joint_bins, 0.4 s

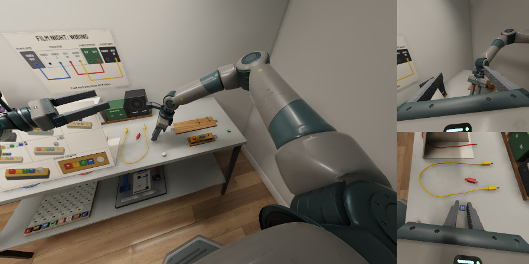R joints 100 27 -121 91 -73 34 -14, 700 -44 18, 20 47 -86, 93 -38 0, 25. L joints 49 37 -26 105 -78 51 -30, 680 101 298, 35 -93 -7, -93 -36 3, 128. Torso joints 618. Camera 130 -36 547, 65 -32 -69, -44 -90 0

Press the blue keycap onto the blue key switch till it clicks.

128 128 128 128 128 128 128 0 128 128 128 128 128 128 128 255 128
